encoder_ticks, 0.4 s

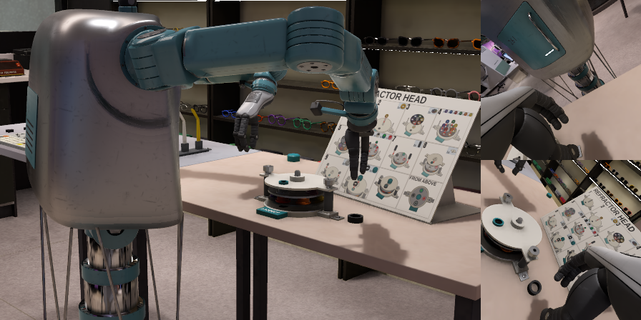R joints 112 53 -122 106 95 -32 -1, 499 -199 991, 0 0 -100, 64 77 0, 46, tips 15 16 124, 24 77 126, 7 77 125. L joints 74 41 -70 96 111 -95 -85, 396 165 990, 1 0 -100, 76 65 0, 35, tips 15 -22 124, 23 -71 125, 6 -72 125. Torso joints 342. Base. Camera -305 -1536 1340, 36 91 -21, 93 -37 0
3324,2656,655,3257,3134,1685,2033,46,15,16,124,24,77,126,7,77,125,2890,2516,1254,3137,3314,972,1081,35,15,-22,124,23,-71,125,6,-72,125,342,0,0,2048

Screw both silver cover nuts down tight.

3326,2657,654,3260,3130,1686,2037,46,16,16,124,24,77,126,7,77,125,2890,2517,1254,3139,3314,972,1081,35,15,-22,124,23,-72,125,6,-73,125,342,9,-17,2151
